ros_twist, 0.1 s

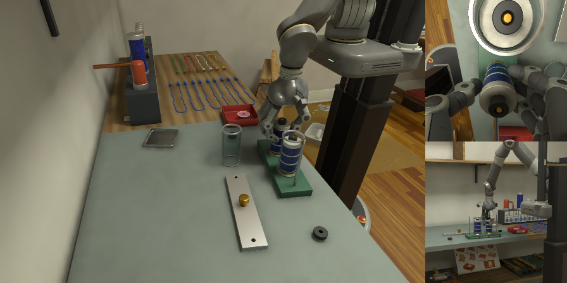R 416 269 106, 0 0 -100, 99 -12 0, 49, tips 0 -34 176, 30 27 177, 0 39 179, -30 27 176. Base. Camera 781 907 548, -19 -81 -56, -97 23 -1

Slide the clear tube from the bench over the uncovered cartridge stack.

twist: {linear: {x: 0.009, y: -0.001, z: 0.179}, angular: {x: 0.00, y: 0.00, z: 0.00}}
gripper: {position: 0.073}
thumb: {thumb_x: 0.000, thumb_y: -0.031, thumb_z: 0.000}
index: {index_x: 0.000, index_y: 0.035, index_z: 0.001}
middle: {middle_x: 0.000, middle_y: 0.010, middle_z: -0.010}
ring: {ring_x: 0.000, ring_y: 0.046, ring_z: 0.000}
cmd_vel: {linear: {x: 0.000, y: 0.000}, angular: {z: 0.00}}
